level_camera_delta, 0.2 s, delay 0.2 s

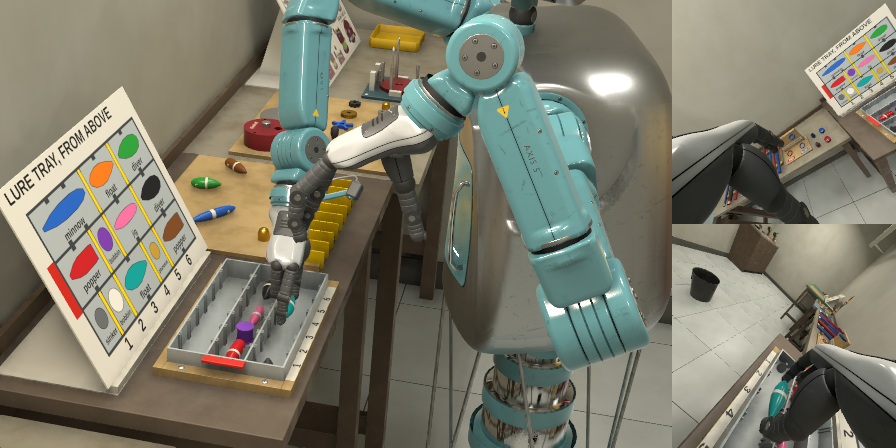R -27 837 1395, 0 100 -2, -22 -2 -98, 36, tips 15 12 124, 15 83 126, 6 44 64. L 50 512 1007, 0 100 0, 100 0 -1, 96, tips 15 12 123, 21 -106 124, 4 -106 125. Base. Camera 900, 2 45 89, 100 -5 0

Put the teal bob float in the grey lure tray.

R501504496499500500485t500508500i500493500m500500500 L500500500500500500500 B500500500
